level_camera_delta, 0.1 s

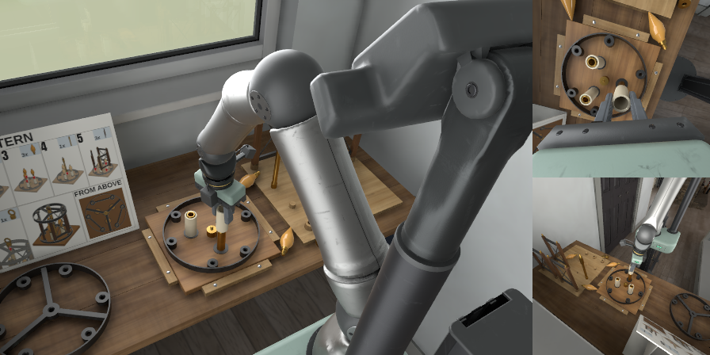R -23 819 770, 8 99 10, 77 0 -63, 28. Camera 1719, 6 67 74, 100 -10 0

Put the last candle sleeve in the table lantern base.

R500503500500500501492
